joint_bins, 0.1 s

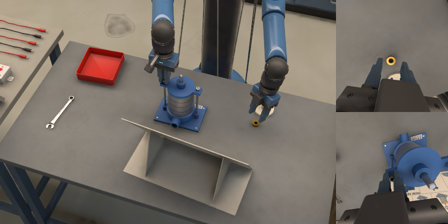R joints -20 14 87 0 -101 -157, 500 -65 188, 0 0 -100, 5 100 0, 12. L joints 15 1 81 9 -75 -51, 458 282 67, 16 -12 -98, -56 -83 0, 42. Torso joints 845. Base. Camera 1539 324 1426, -57 -21 -79, -32 95 -1

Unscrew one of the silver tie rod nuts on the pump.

128 128 128 128 128 123 73 128 128 128 128 128 128 114 128 128 128 128
